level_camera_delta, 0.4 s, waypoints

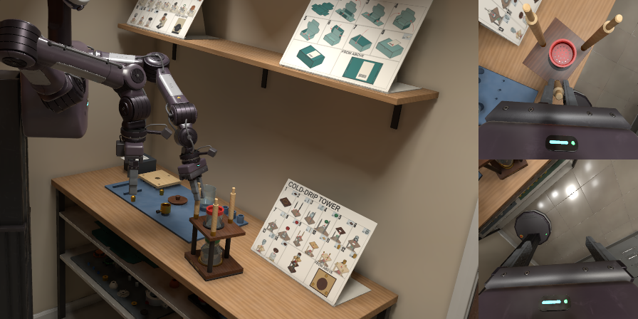R -237 582 1393, 0 100 0, 22 0 -98, 110. L -63 751 1721, 30 94 -16, -46 0 -89, 17. Base. Camera 997, 3 33 94, 100 -10 0

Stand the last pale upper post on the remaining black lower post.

R500500500500500500500 L500507500500499500484 B500499500
